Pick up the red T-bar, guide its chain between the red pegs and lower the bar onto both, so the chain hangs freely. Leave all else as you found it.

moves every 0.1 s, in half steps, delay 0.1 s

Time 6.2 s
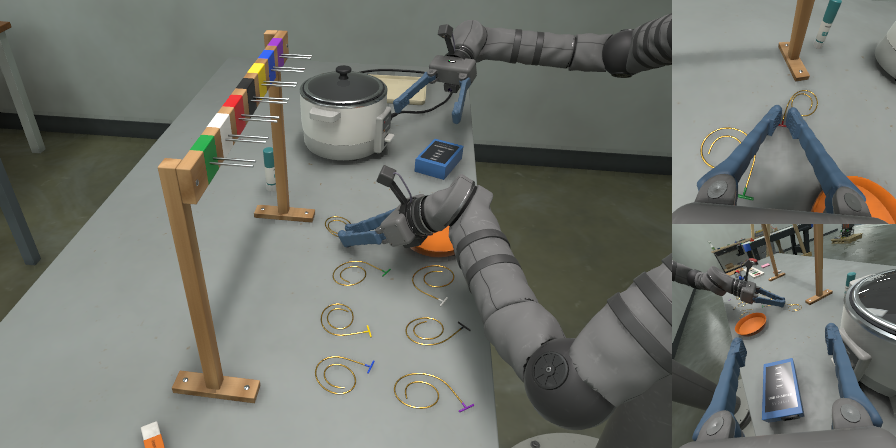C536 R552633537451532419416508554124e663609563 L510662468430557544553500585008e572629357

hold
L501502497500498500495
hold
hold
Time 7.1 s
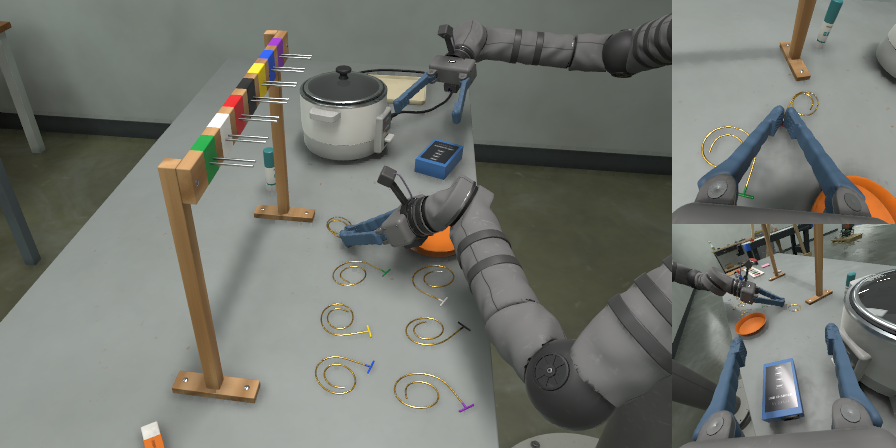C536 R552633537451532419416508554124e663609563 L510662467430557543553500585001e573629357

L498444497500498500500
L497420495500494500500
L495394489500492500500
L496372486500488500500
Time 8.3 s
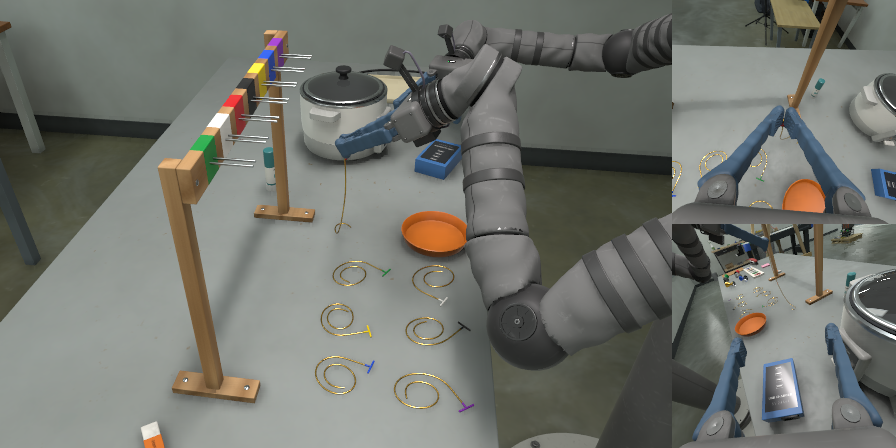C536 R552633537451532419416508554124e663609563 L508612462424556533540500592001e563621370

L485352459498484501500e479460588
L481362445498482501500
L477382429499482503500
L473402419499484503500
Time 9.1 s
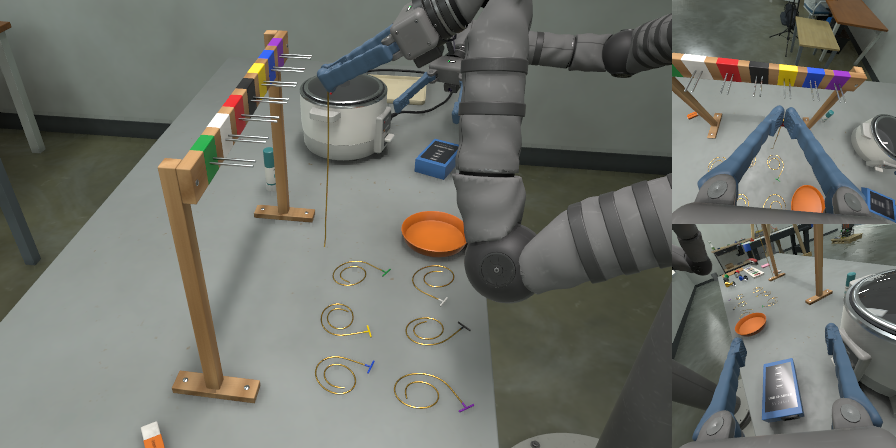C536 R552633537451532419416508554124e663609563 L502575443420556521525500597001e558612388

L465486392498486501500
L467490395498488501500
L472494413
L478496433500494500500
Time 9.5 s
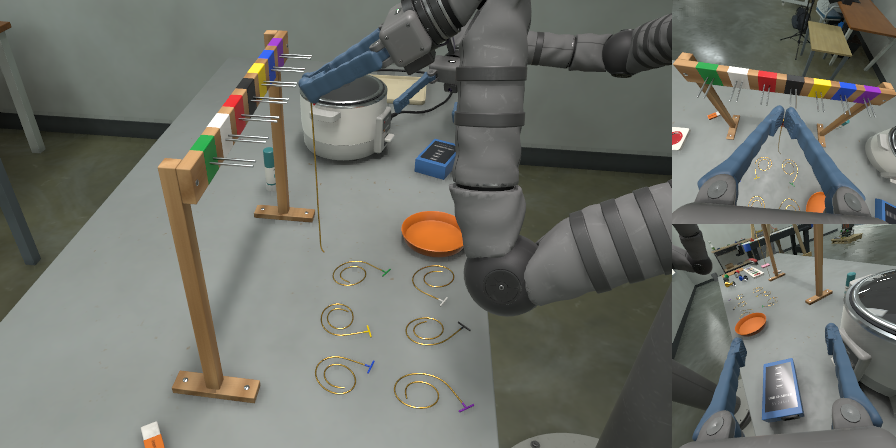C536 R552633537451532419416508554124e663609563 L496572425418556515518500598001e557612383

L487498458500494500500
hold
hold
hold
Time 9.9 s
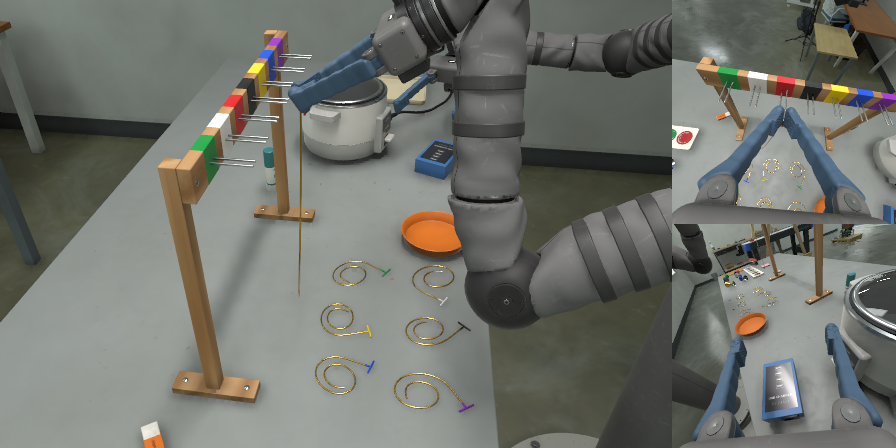C536 R552633537451532419416508554124e663609563 L494572418418556513515500599001e557612378

hold
hold
hold
L487500502
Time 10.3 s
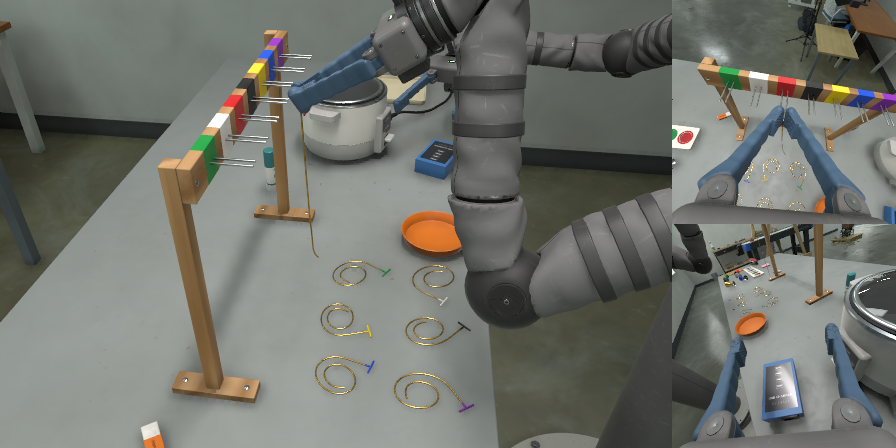C536 R552633537451532419416508554124e663609563 L494572418418556512515500599001e557612378

L473500503500498500500
L462502504500496500500
L457502504
L458504506
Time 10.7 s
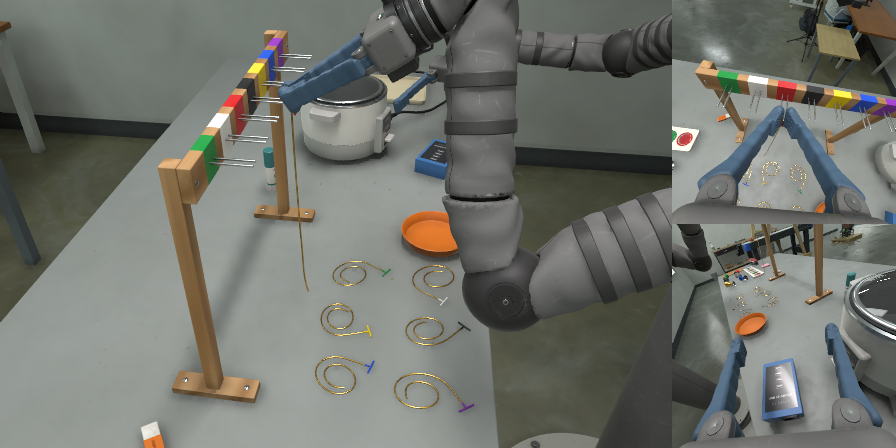C536 R552633537451532419416508554124e663609563 L491572419418556511514500599001e555610375

L458502506
L458502506
L460502505
L464506504
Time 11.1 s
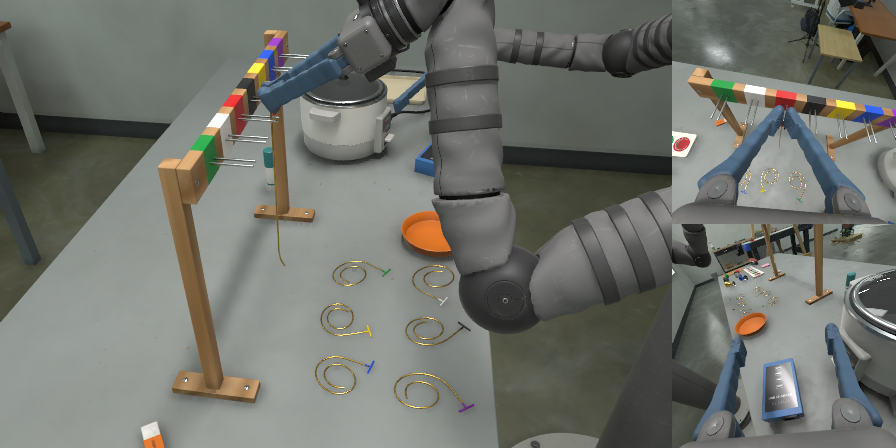C536 R552633537451533419416508554124e663609563 L484572420418556510513500599001e553606371

L473508503
L482510502
L491512501
L496510501501500502500
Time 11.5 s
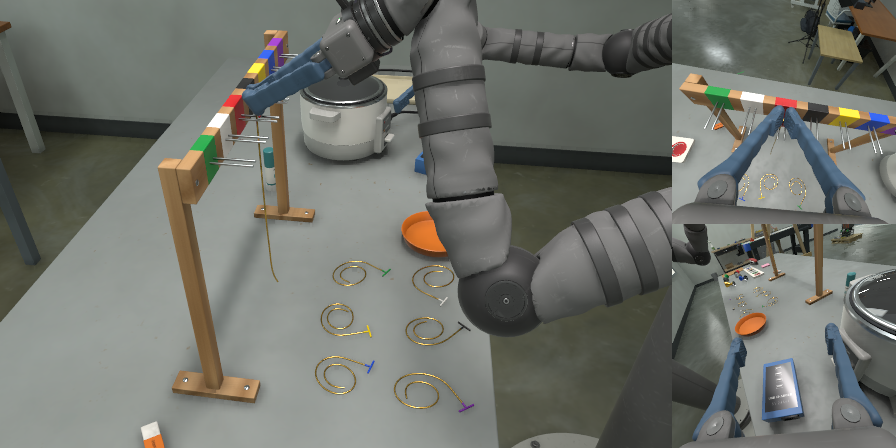C536 R552633537451533419416508554124e663609563 L480573420418556510513500599001e552605368

hold
hold
hold
hold
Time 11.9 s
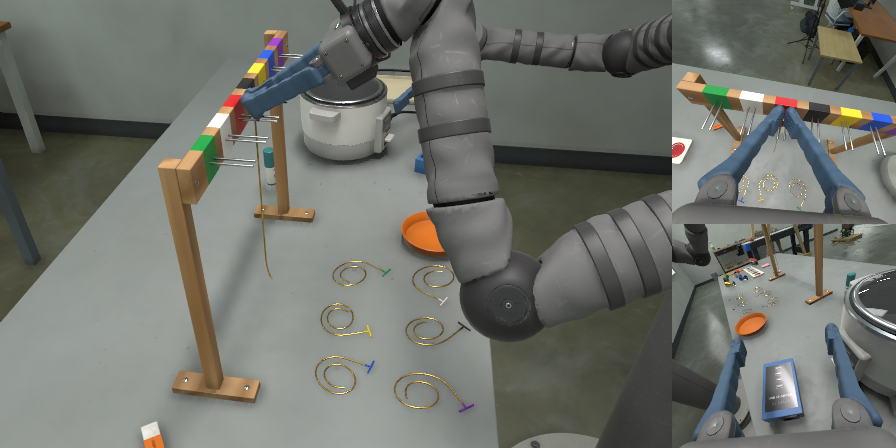C536 R552633537451532419416508554124e663609563 L479575420417555511513500599001e553605367

L500500500500500500505
hold
hold
hold
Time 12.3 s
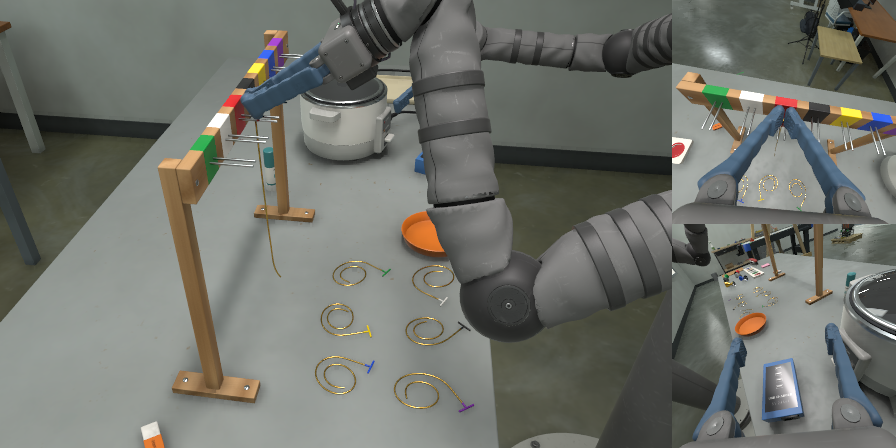C536 R552633537451532419416508554124e663609563 L479575420417555511513500599001e553605367

hold
hold
L500498500500500500497
L500496500
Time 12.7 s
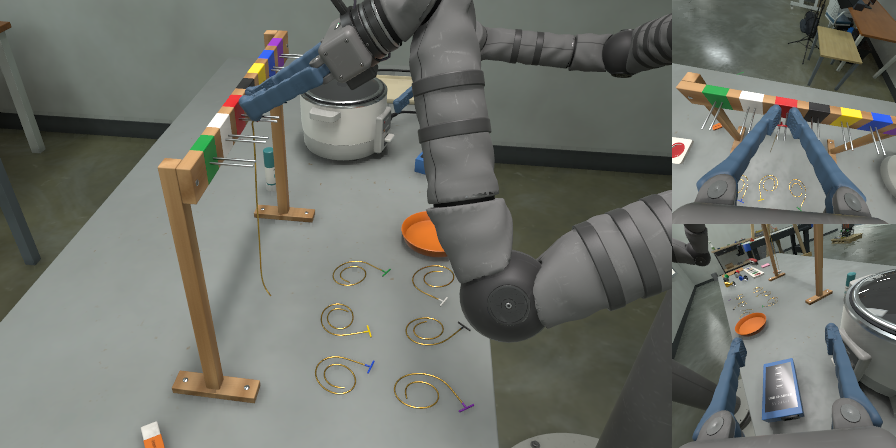C536 R552633537451532419416508554124e663609563 L479575420417555511513500599011e553605367

L500494500
L500488500
L500484500e497494514
L503478501
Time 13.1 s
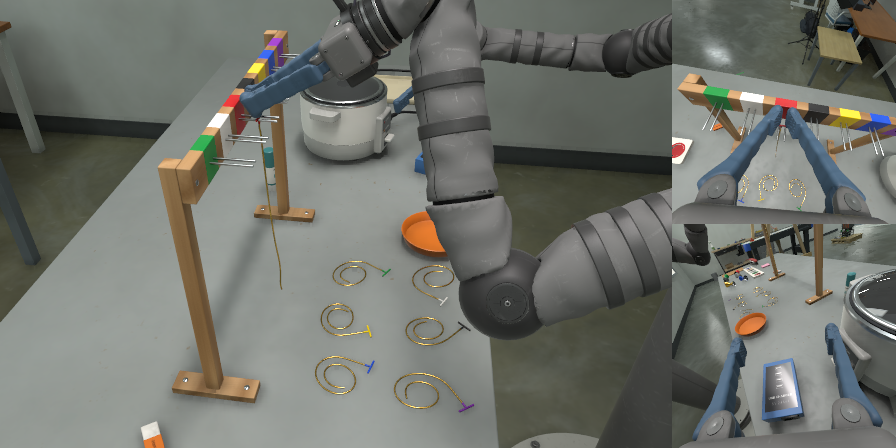C536 R552633537451532419416508554124e663609563 L479574420417555511513500599006e552605367

L506478498
L506482498
hold
hold
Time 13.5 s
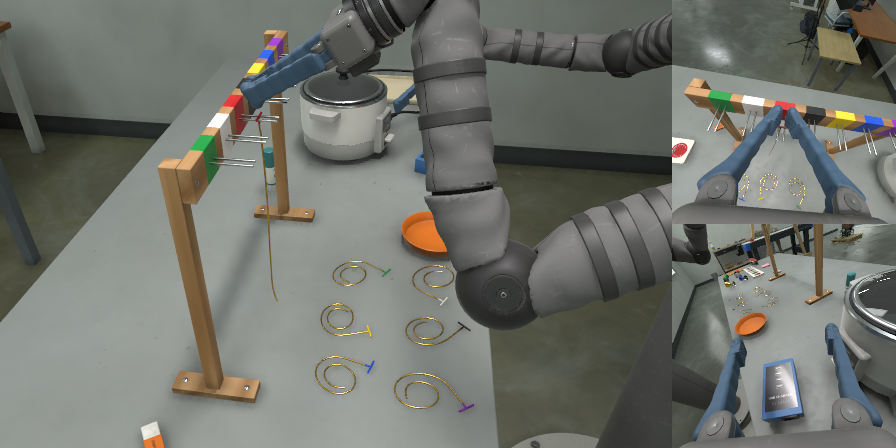C536 R552633537451532419416508554124e663609563 L480570420417555511513500599006e552604370

hold
hold
L513498498500500500540
L531494496500500500540
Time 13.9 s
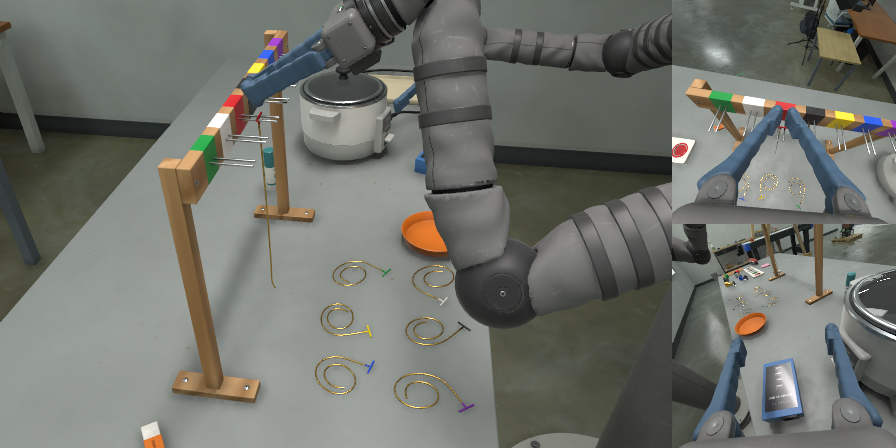C536 R552633537451532419416508554124e663609563 L480570420417555511513500599006e552603370

L559490495500500500540
L577482493500500500540e515526552
L578480495500500500540e492486481
L567484492500500500540e476448420
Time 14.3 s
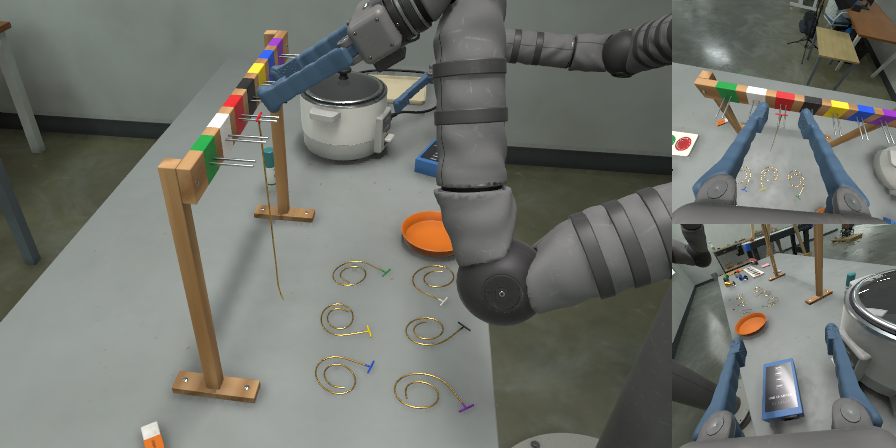C536 R552633537451532419416508554124e663609563 L489568419417555511513499599053e553606374

L554488488497498499536e469424384
L547496488e474418388
L543496493e481422405
L538498492e486430421
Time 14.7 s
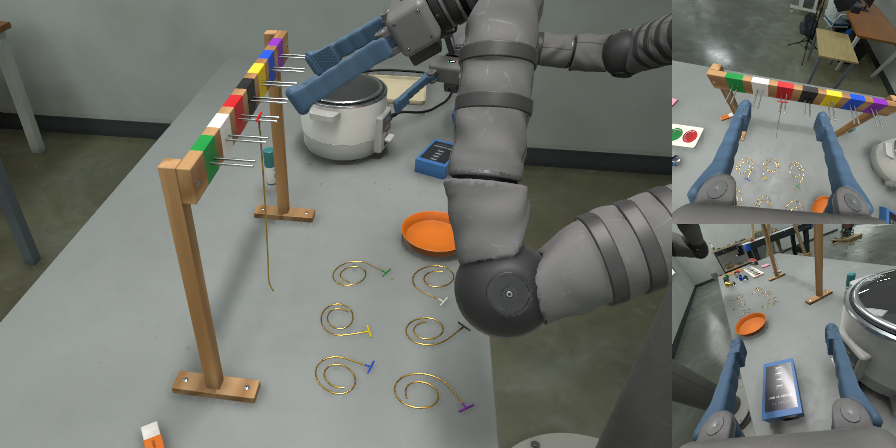C536 R552633537451532419416508554124e663609563 L497566418417554511513500599100e549598362

Le494450447
L514500496
hold
hold
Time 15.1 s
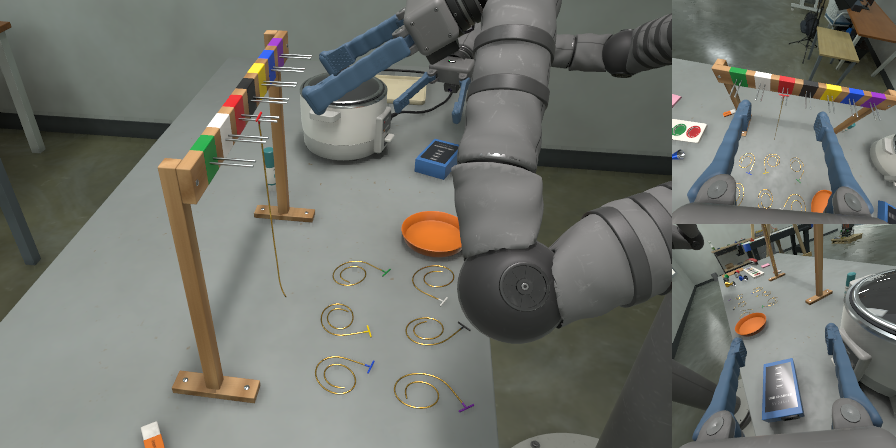C536 R552633537451532419416508554124e663609563 L501566417417555510512501599100e548589352

hold
hold
hold
hold
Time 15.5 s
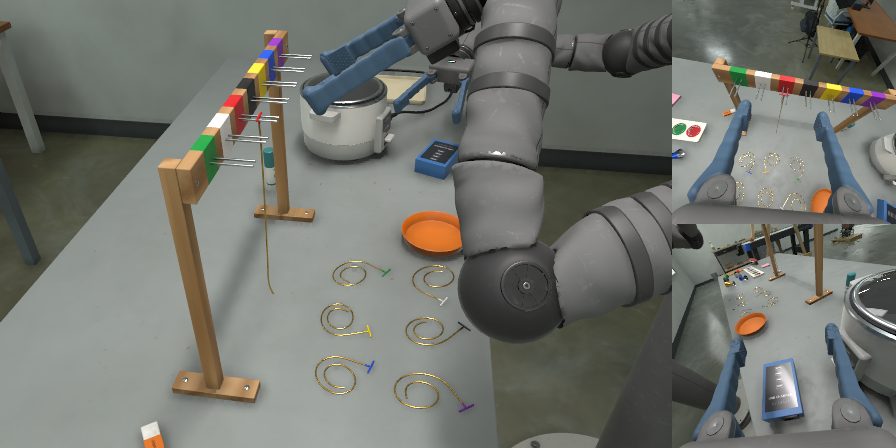C536 R552633537451532419416508554124e663609563 L501566417417555510513500599100e548588351

hold
hold
hold
hold
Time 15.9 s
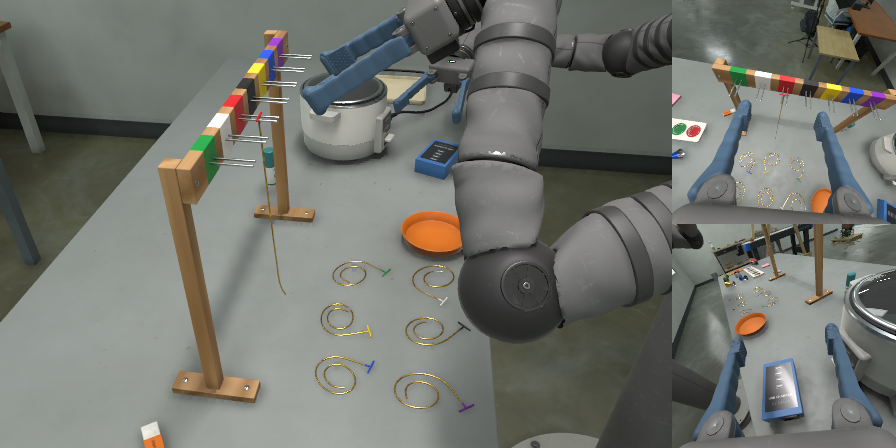C536 R552633537451532419416508554124e663609563 L501566417417555510513500599100e548588351

hold
hold
hold
hold
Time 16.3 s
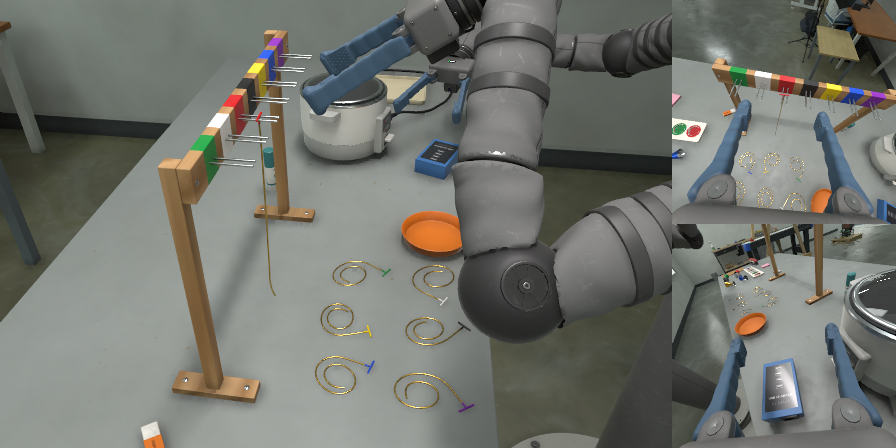C536 R552633537451532419416508554124e663609563 L501566417417555510513500599100e548588351

hold
hold
hold
hold
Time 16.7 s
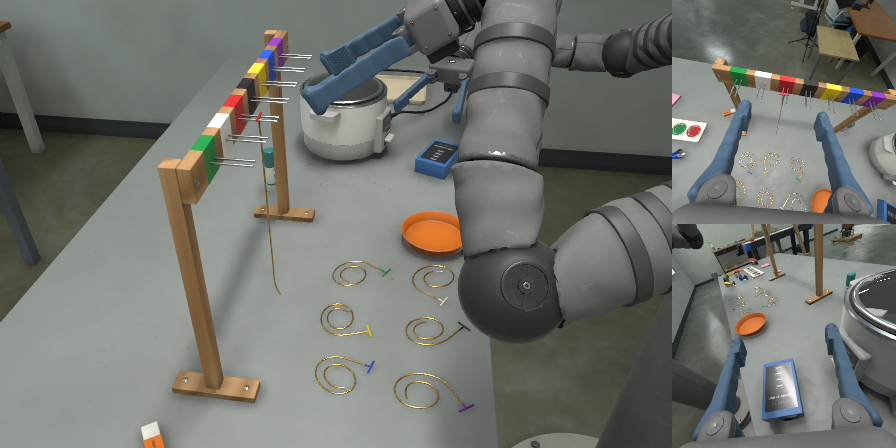C536 R552633537451532419416508554124e663609563 L501566417417555510513500599100e548588351

done
